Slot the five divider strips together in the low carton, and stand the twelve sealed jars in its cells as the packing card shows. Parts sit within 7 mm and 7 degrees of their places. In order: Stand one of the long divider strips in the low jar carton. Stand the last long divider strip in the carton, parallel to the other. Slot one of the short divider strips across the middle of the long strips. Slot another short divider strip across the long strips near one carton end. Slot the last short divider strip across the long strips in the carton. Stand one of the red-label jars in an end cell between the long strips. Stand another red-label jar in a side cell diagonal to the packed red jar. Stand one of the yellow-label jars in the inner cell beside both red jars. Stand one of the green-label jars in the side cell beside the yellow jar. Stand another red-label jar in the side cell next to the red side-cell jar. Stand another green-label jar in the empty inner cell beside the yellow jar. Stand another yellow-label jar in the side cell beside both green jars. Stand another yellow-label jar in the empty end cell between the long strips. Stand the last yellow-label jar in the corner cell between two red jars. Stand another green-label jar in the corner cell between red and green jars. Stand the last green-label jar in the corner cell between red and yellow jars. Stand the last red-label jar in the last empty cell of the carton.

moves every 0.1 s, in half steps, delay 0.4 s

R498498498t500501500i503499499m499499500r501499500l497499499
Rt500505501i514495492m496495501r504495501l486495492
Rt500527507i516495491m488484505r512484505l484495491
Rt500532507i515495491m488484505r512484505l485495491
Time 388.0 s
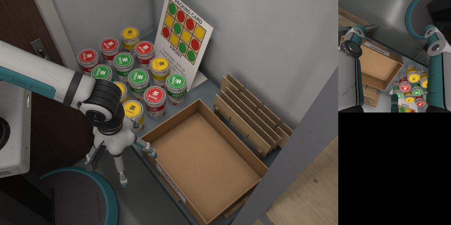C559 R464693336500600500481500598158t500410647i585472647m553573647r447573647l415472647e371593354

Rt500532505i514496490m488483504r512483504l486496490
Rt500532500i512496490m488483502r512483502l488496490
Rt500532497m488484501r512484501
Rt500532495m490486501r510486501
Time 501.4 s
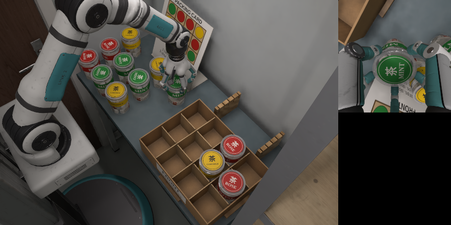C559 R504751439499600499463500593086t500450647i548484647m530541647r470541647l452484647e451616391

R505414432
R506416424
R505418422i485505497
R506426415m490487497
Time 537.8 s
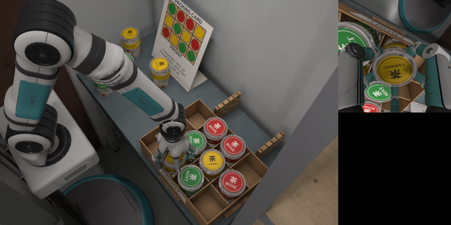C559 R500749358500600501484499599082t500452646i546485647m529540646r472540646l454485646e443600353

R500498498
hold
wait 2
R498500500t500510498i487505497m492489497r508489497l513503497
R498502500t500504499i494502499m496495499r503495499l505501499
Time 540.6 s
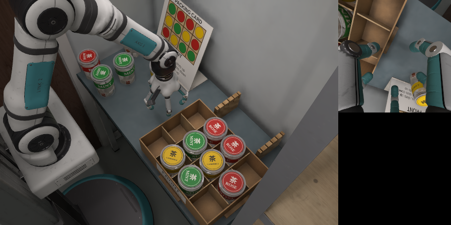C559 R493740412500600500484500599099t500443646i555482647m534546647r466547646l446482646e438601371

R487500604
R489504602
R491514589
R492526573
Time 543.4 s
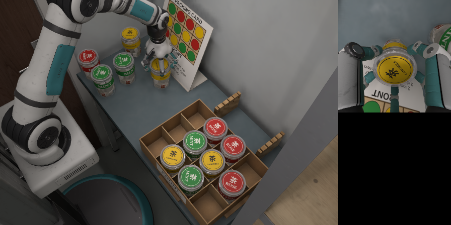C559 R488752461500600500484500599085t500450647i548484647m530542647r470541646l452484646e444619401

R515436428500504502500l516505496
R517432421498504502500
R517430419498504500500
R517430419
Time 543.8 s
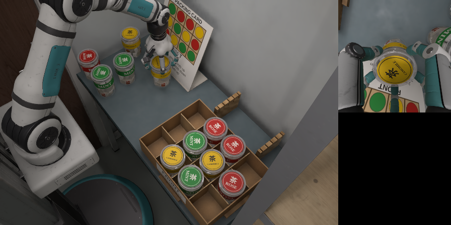C559 R489743457500600501484499599083t500451647i547484647m529540646r471540646l453485647e442614396

R517430417500502500500
R518434415500504500500
R520442413
R523458406498504500500
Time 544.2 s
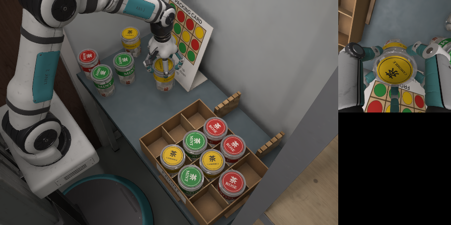C559 R493728440500600500487499599083t500451646i547485647m529540646r471540646l454485646e438605383

R523474400498504500500
R523488398498504500500
R521498398500504500500
R521502406500504500500
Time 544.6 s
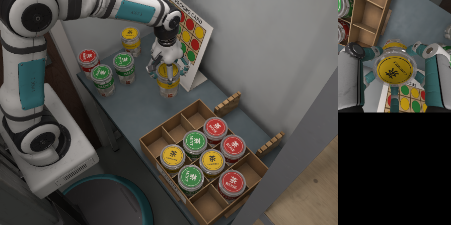C559 R497716423500600501489499599083t500451646i547485647m529540646r471540646l454485646e431598370

R517502419498504498500
R511500443
R507498464
R503498483500502500500
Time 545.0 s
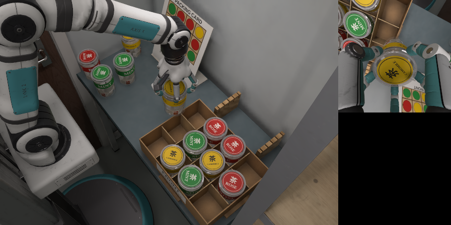C559 R502714404499600501492499600083t500451646i547485647m529540646r471540646l454485646e428595362

hold
hold
hold
hold
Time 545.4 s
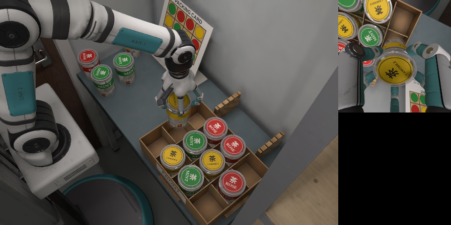C559 R505714391500600500493500600083t500451646i547485647m529540646r471540646l454485646e427595358

hold
R498500498
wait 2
R500498498
Ri484506496m489487497
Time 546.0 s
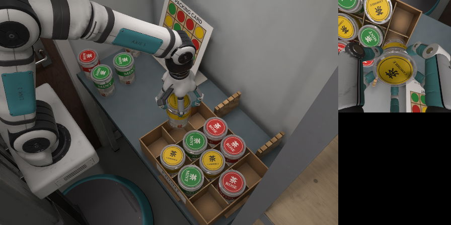C559 R505714391500600500494500600083t500451646i547485647m529540646r471540646l454485646e427595358

R500508498
R497526496
R497544496500500498500
R499554496
R500558498
R500558498
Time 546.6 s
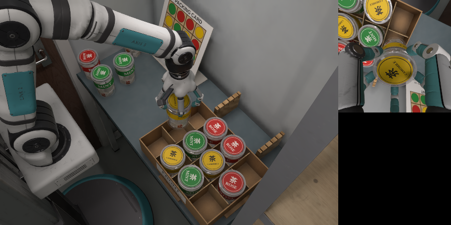C559 R505715391500600500494500600083t500451646i547485646m529541646r471540646l454485646e428595359

R500564498
R500578498502500498500
R500582498
R497570496
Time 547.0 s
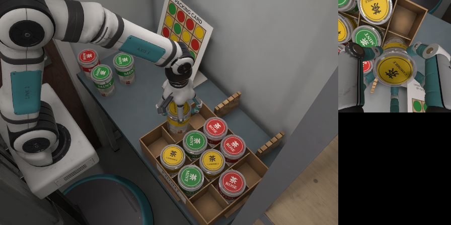C559 R505726391500600500494500600083t500452646i547485646m529541646r471540646l454485646e434597361

R497550496
R497532496
R498518498
hold
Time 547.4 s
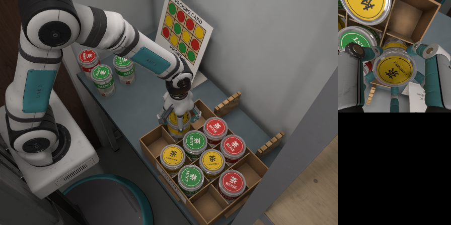C559 R505742391501600500494500600083t500452646i547485646m529541646r471540646l454485646e444602365

hold
R500500498t500508499i489504498m493490498r507490498l512503498
Rt500503499i496501499m497497499r503496499l504501499
R500500498500498500500t500499500i501500500m500501500r500501500l499500500
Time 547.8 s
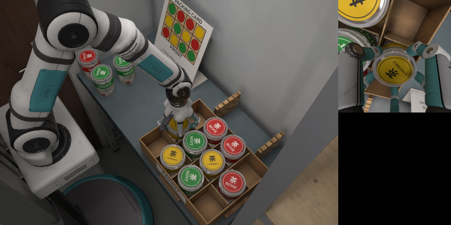C559 R505751390501600501494499600083t500452646i547485646m529541646r471540646l454485646e450605368

hold
Rt500499500m500501500r500501500
R498496498t500499500i501500500m501500500r500501500l499500500
R498482498t500497500i503499500m502502500r498502500l497499500
R498466500t500493500i507497500m505505500r496506500l493498500
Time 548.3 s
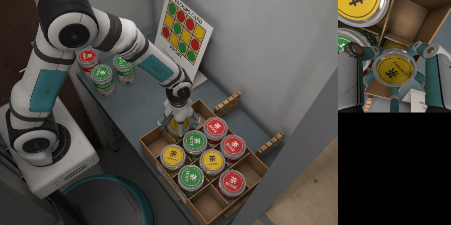C559 R505751391501600500493500600085t500450646i548485646m529542646r470541646l452484646e450605368

R495458507m504505500r496505500
R488458521i504498500m503503500r498503500
R478464547m501501500
R469472571
R460484589
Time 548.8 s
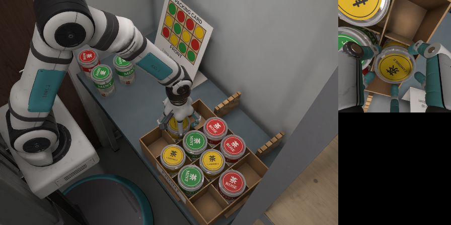C559 R505749391501600500493500600089t500448646i550484646m531543646r469543646l451484646e447604367

R457492596
R456498598500502502500
R458498598
R458500598
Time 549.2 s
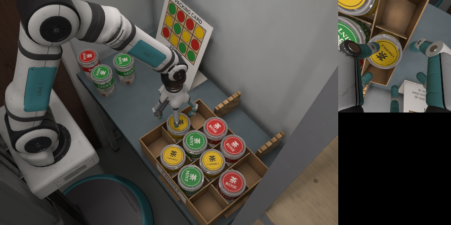C559 R501740400501600500493500600099t500443646i555482646m534547647r466546646l445482646e441601368

R457500596
R455500596
R456498598
R458500598502498502500
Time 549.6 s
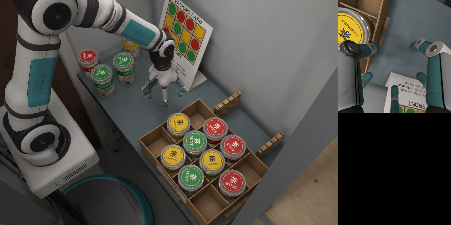C559 R492740421501600499494501600099t500443646i555482646m534547647r466546646l445482646e438602377

R457500596
R457500596
R457498596
R458498598
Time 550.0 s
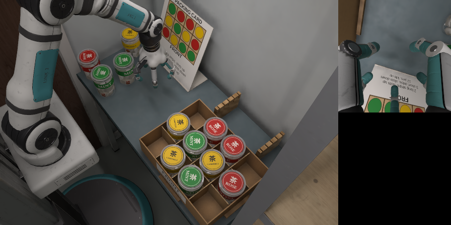C559 R482740443501600499494501600099t500443646i555482646m534547647r466546646l445482646e436605386

R458498598
R457500596
R457500596500500502500
R457500596
